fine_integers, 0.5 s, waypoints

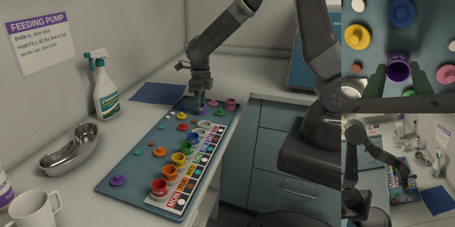R 483 69 919, 0 0 -100, 15 -99 0, 37. Camera 72 831 1371, 51 -71 -49, -83 -56 -5
48319,6901,91922,31320,2394,27,3718

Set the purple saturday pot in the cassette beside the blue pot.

47897,7775,94687,31334,2391,9,3498
